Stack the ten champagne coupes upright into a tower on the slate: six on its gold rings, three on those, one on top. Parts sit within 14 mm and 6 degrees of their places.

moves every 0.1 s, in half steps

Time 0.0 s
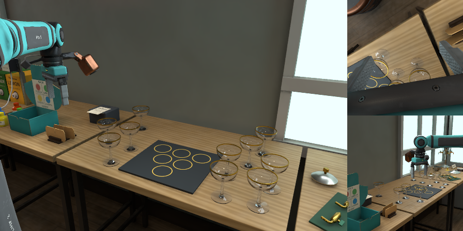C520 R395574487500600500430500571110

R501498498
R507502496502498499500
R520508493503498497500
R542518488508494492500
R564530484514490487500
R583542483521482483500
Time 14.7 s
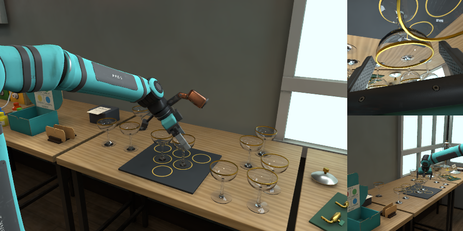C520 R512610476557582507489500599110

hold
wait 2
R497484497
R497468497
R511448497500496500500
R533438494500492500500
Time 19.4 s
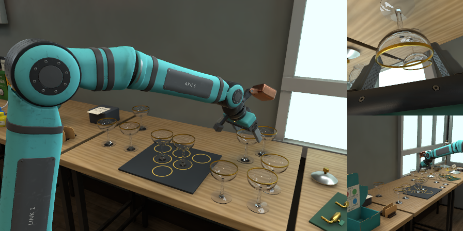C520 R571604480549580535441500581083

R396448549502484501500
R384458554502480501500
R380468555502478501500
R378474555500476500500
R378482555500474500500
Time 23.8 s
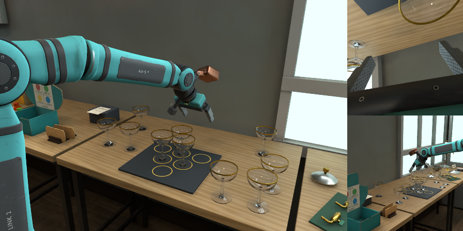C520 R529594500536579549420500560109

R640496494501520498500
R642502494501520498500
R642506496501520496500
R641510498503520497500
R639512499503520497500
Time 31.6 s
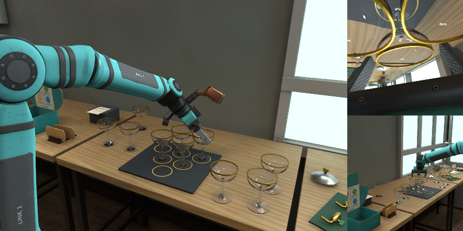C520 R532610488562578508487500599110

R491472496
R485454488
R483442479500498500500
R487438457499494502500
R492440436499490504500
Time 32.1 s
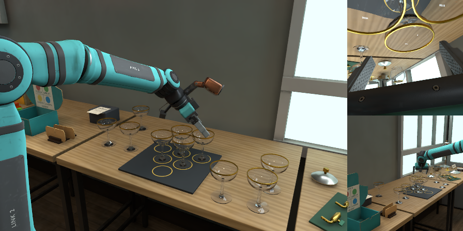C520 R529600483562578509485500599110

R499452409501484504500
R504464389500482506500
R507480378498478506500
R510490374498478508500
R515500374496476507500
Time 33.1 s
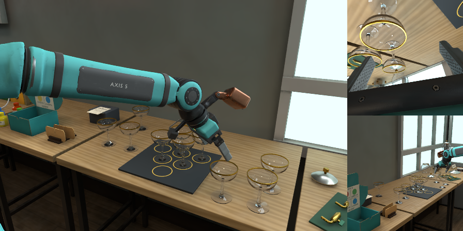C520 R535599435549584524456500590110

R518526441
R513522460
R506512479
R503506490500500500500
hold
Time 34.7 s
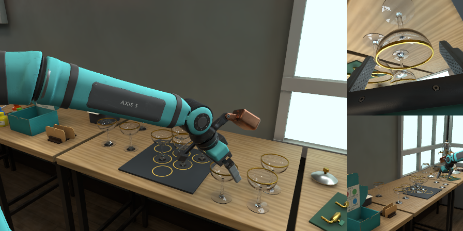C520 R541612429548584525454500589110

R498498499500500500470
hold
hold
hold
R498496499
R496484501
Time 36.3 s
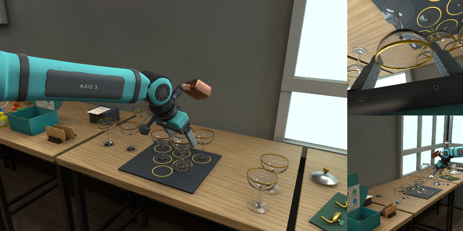C520 R506595449538584538428501569083

R389518576501464502500
R410534573501470502500
R434544563502476501500
R461546546500486500500
R482538530500492500500
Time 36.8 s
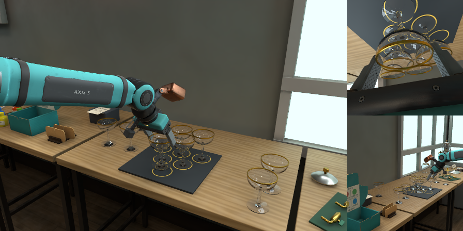C520 R491603463530584545416501554083

R494524515
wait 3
R501496498
hold
hold
R499504502
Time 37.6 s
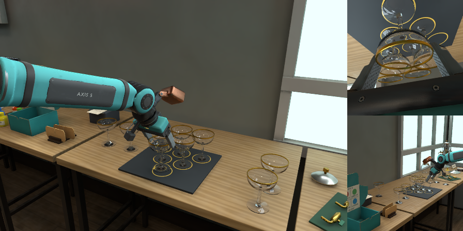C520 R490605464529584545416501554083

R501512504
R502520507
R503520505
R503514503
R500508500
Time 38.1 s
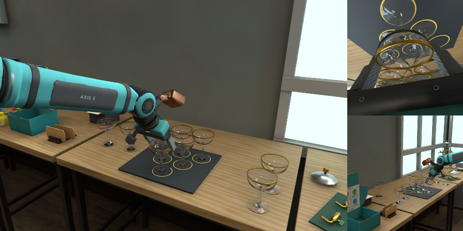C520 R491609466529585545416501554083

hold
hold
hold
R500498500500500500527
hold
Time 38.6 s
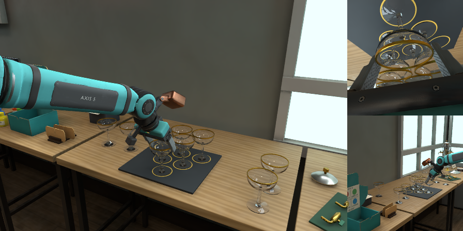C520 R491610466529584545416501554095

hold
hold
R499498498
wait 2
R495486495
R491474494
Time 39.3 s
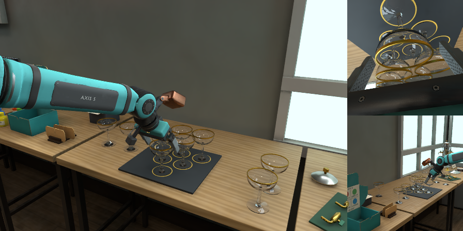C520 R491609465529585545416500554110

R485454494502496501500
R479442501502494501500
R468436518502486501500
R454438540500480500500
R441450567501470498500
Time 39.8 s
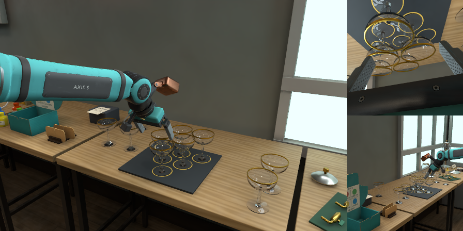C520 R485597469525584548411500546110

R432464583502464499500
R428482591504458499500
R428494593504456501500
R430504593504454501500
R430512591504454501500
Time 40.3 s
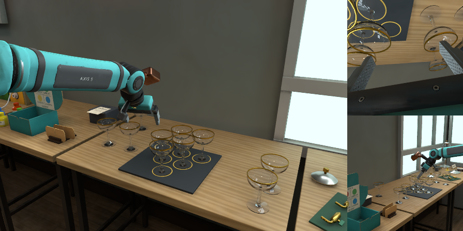C520 R470595489510583554401501516110

R430518593504456501500
R430524593504460501500
R438528587504466501500
R450528574504474501500
R463526554502482501500
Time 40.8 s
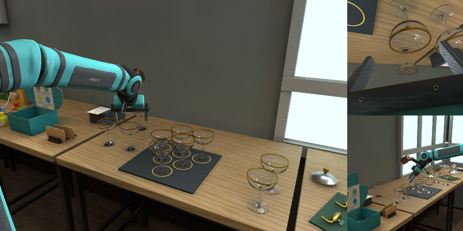C520 R457600508495582557400501490110

R476520535
R487512519501496502500
hold
hold
hold
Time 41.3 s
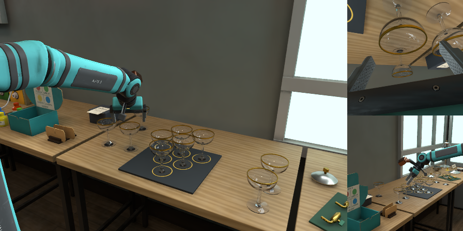C520 R455603511493582557401500487110

R499510502
R500522508
R498536514
R498542516
R498538514
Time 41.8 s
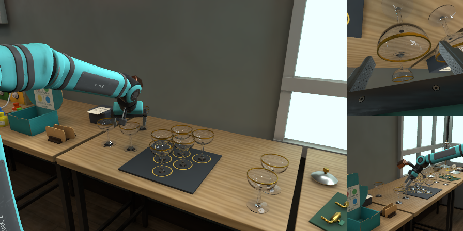C520 R455609514493582557401500487110

R497528510
hold
hold
hold
R501498498500500500470
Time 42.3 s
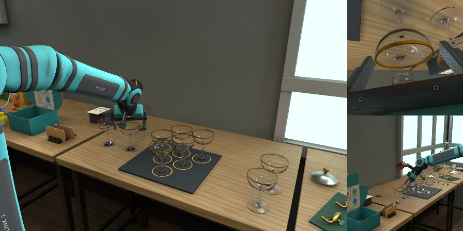C520 R454612515493582557401500487109

hold
hold
hold
R501496498
R501486498
R507472498
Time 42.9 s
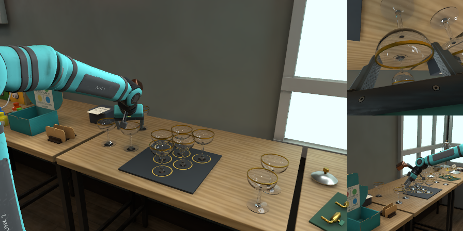C520 R455611515493582557401500487085

R525456498500496500500
R548446500500490500500
R576446503500480500500
R596454505500472500500
R607470501501466498500
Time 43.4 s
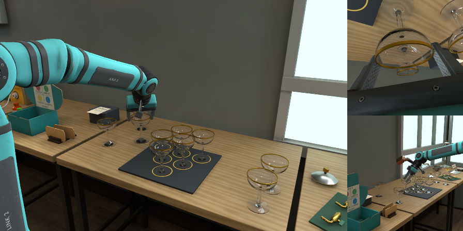C520 R468601516486582555403500475085

R609484496502466501500
R596502490502470501500
R580514486502478501500
R554524485501486498500
R532522488501492498500
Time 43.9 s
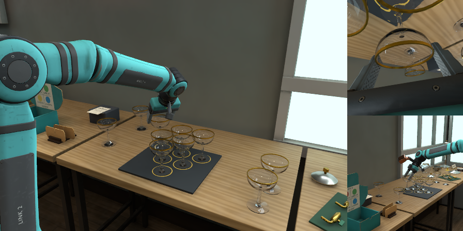C520 R486604514476582552409500458085

R513514491
hold
hold
hold
R502504494
R504512493
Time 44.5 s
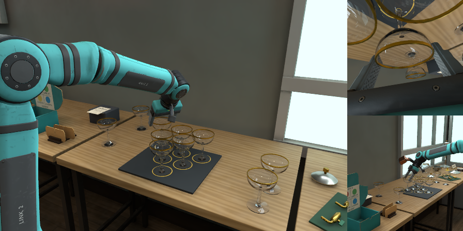C520 R487606513475582552410500457085

R504518491
R504520491
R502516492
R502510494
hold
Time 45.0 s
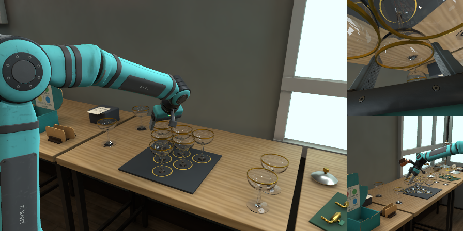C520 R488610512475582552410500457085

hold
R501498498500500500524
hold
hold
R499498498
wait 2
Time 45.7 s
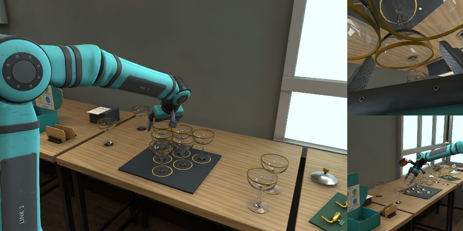C520 R488610512475582552410500457109

R501486496
R499472498
R494452507500502500500
R484440523500506500500
R471436548500516500500
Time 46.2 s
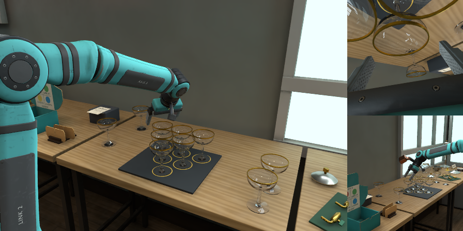C520 R487602514476582552409500459109

R456440573502524501500
R446452593502534501500
R441466604504538501500
R443482607504542501500
R443494605504544501500
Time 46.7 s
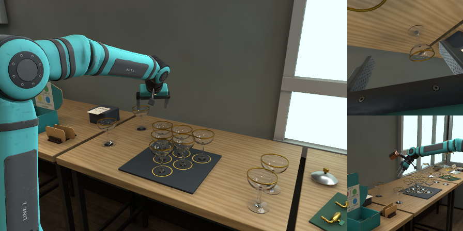C520 R476595535490581557401500484109

R443504605504544499500
R443510605504544499500
R445518605504542499500
R448520602504538499500
R455524592504530499500
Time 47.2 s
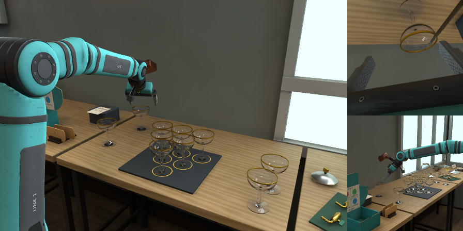C520 R464598558509580559401500515109

R463524577504522499500
R475520555502514501500
R486516538502508501500
R493508519
hold
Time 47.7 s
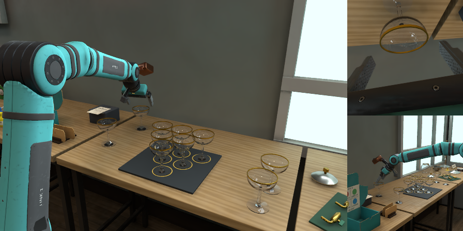C520 R460603569514580559403500524109

hold
hold
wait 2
R501508502
R502520507
R505536514
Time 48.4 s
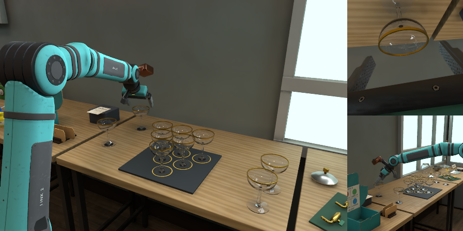C520 R460605570514579559403500524109

R505540514
R505536514
R502526509
R501512504
hold
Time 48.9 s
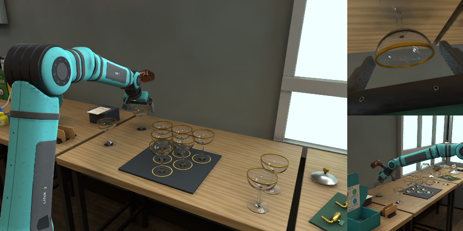C520 R461612572514579559403500524109

hold
R501496498500500500470
hold
hold
hold
R499494496
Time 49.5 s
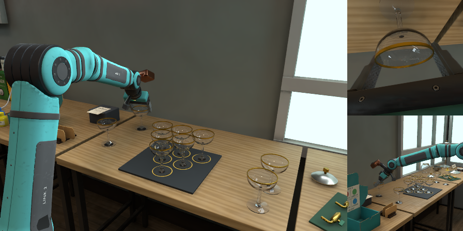C520 R461612572514580559403500524083

R501482496
R503466490
R510440478500502500500
R518422461
R531408438500506500500
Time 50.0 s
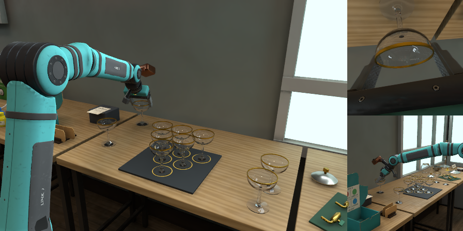C520 R463602569515580558403500524083

R540406420500506500500
R548408403502510501500
R552412398502510499500
R555420395501512498500
R553424392498512499500
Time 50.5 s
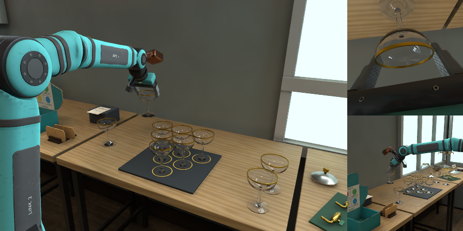C520 R473584548519579558405500531083

R556430389498512499500
R557436385500512500500
R558448381501512498500
R561462378500512500500
R562478376500512500500
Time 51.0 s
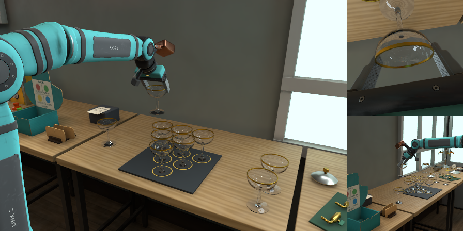C520 R486573523524579556408500540083

R561494378500510500500
R554510388500508500500
R545520407498506499500
R534526433498504499500
R522524456
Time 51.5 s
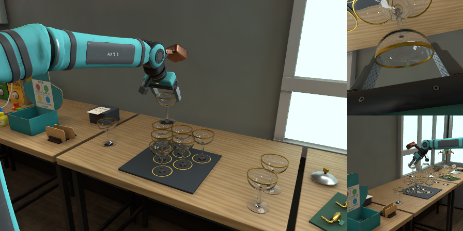C520 R496576502527580554410500544083

R512516478
R503506490
hold
hold
R499504498
R499512498
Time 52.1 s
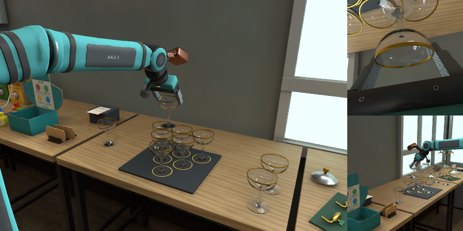C520 R497578501527580554410500544083

R499518498
R499518498
R499514498
R499510498
hold
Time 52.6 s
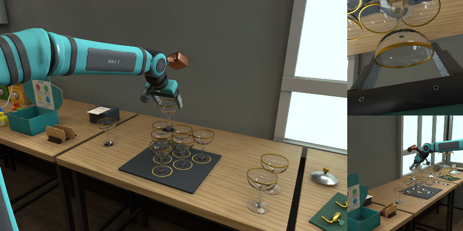C520 R497582501527580554410500544083

hold
hold
R501498498500500500527
hold
hold
hold
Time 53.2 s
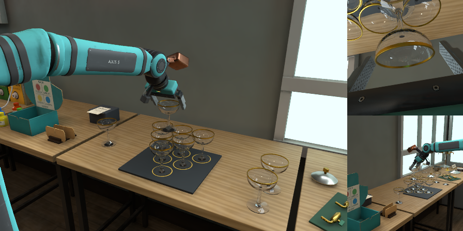C520 R497583501527580554410500544110

hold
hold
R498484493
R495468486
R498448475500502500500
R505438464500504500500
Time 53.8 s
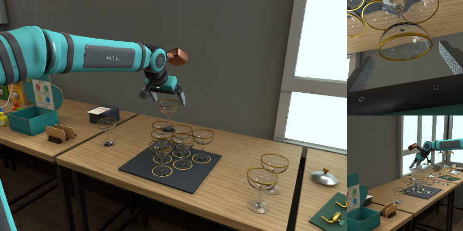C520 R497577498527580554411500545110

R526438449500508500500
R548442436500512500500
R576460423500518500500
R597482416500522500500
R611506416500524500500
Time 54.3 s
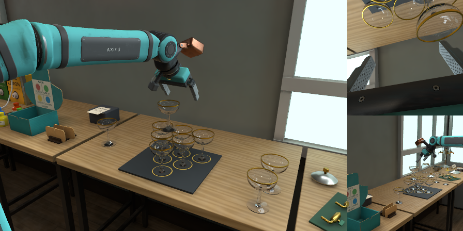C520 R511568483533580551416499554110

R617520417500526500500
R617534419498530499500
R616542421498532499500
R614548422498532499500
R613552424498532499500
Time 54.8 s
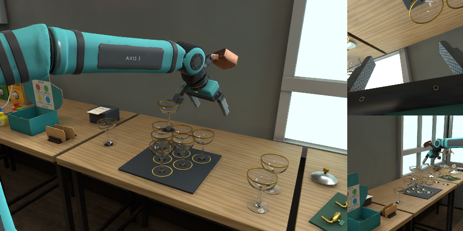C520 R536576466542580543430499571110

R613556424498532499500
R613558426499530498500
R612558428499530498500
R612558430498528499500
R609560432498526499500
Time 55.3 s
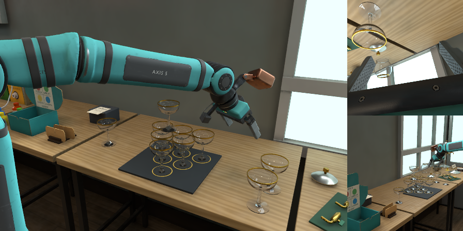C520 R560589451550581532447499585110

R607562433498524499500
R596560443498520499500
R583554454498516499500
R560542468
R541532480501506498500
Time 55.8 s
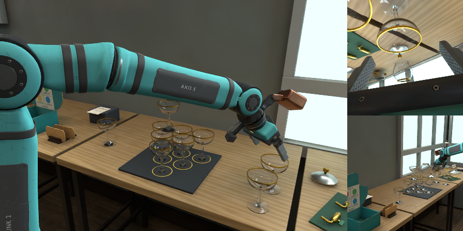C520 R579601440553581525458500591110

R520516489
hold
R500500500
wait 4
R496498501
hold
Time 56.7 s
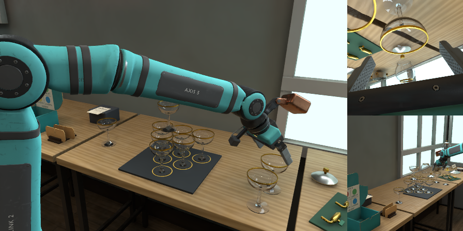C520 R581603439554580525459500591110

hold
R498496501
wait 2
R501508502
R505522503
R511536507
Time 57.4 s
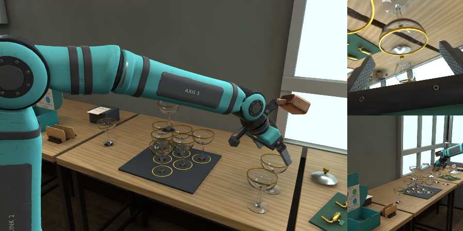C520 R581604440554581525459500591110

R514540508
R513534507
R509526504
R504514501
hold
